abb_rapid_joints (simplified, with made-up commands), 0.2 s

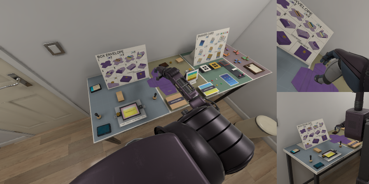R joints -3 45 6 100 30 -49 23, 490 -407 166, 26 -2 -97, 93 -25 25, 40, tips 13 13 104, 20 65 105, 6 66 105, -8 34 55, -18 33 50. Torso joints 862. Base. Head -28 57. Camera 112 -36 709, 47 -26 -84, -48 -88 0
MoveAbsJ [-2.6,44.8,6.0,99.7,29.8,-48.7,23.1], v10, fine, tool0;
g_MoveTo 39.6;
Set_thumb [12.7,13.3,104.4];
Set_index [20.0,65.3,105.3];
Set_middle [5.6,65.7,105.2];
Set_ring [-8.2,33.8,55.3];
Set_little [-17.6,32.8,49.6];
Set_torso [861.6];
Set_base [0.0,0.0,0.0];
Set_head [-28.5,57.3];

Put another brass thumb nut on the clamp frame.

MoveAbsJ [-2.6,44.8,6.0,99.6,29.8,-48.6,23.0], v100, fine, tool0;
g_MoveTo 40.0;
Set_thumb [13.1,12.7,104.4];
Set_index [19.9,65.4,105.3];
Set_ring [-8.2,33.9,54.8];
Set_little [-18.2,32.9,49.1];
Set_base [-11.8,-32.8,1.6];
